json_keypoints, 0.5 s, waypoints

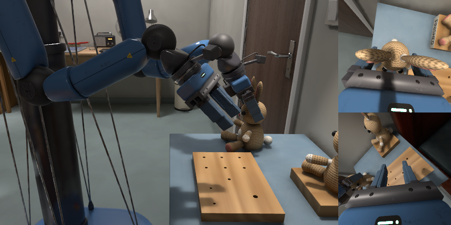R 585 -1 971, 67 24 -70, 8 -96 -25, 42. L 558 260 902, 41 28 -87, 55 -83 0, 92. Base. Camera 794 -542 1188, -53 78 -34, 83 56 0
{"right": {"points": [503.8, -30.1, 1054.4, 582.1, 29.1, 978.6, 587.4, -31.0, 962.8]}, "left": {"points": [508.6, 227.0, 1005.8, 589.4, 213.5, 901.7, 527.3, 307.2, 902.1]}, "base": [0.0, 0.0, 0.000]}

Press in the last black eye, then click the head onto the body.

{"right": {"points": [503.8, -30.1, 1054.2, 582.1, 29.0, 978.5, 587.4, -31.1, 962.7]}, "left": {"points": [477.7, 206.5, 1089.5, 558.6, 193.0, 985.4, 496.6, 286.8, 985.8]}, "base": [-0.1, -0.1, 0.000]}
